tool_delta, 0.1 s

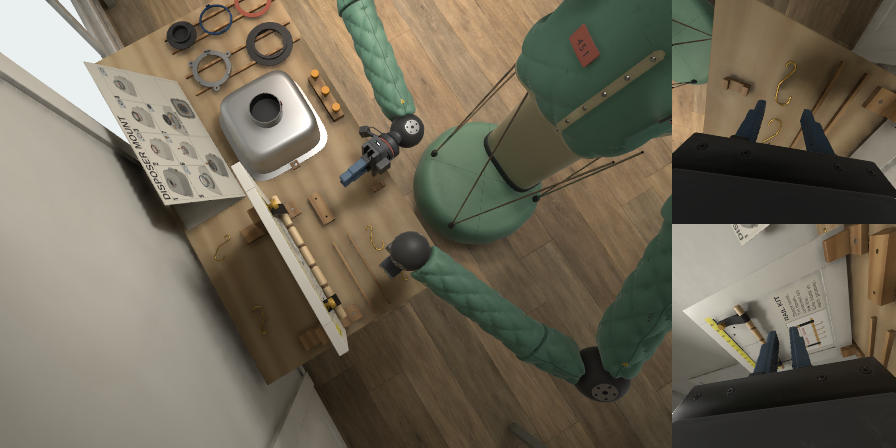R 14 1089 288, -77 -5 -64, 8 98 -17, 17. L 152 1188 88, -1 100 -3, -76 -3 -64, 50. Base. Camera 1261, -1 99 16, 100 1 0

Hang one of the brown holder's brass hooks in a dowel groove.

R500500500 L501499512500500500500 B500500500
